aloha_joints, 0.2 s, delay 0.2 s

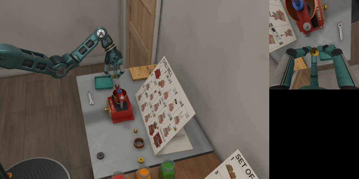R joints -1 46 74 -40 -98 -125, 627 -66 159, 2 -4 -100, -38 92 -5, 20, tips 0 -17 152, 16 9 152, -16 9 152. Torso joints 683. Base. Camera 71 -985 1025, 45 59 -67, 81 -58 3
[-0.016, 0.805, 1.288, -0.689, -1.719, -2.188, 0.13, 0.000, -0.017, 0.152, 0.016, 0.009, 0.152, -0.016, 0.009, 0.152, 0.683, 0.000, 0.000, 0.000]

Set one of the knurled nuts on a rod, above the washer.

[0.069, 0.885, 1.494, -0.548, -1.830, -2.568, 0.04, 0.000, -0.006, 0.147, 0.002, 0.001, 0.145, -0.004, 0.002, 0.145, 0.683, 0.000, 0.000, 0.000]
